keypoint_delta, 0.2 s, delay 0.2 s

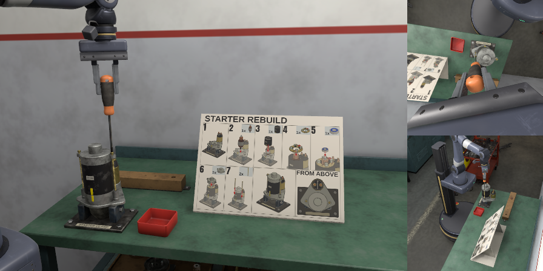R -246 122 886, 0 100 -1, -97 0 -24, 32. Camera 495, -1 27 96, 100 2 0

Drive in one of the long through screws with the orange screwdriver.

R497501500482500460519501540
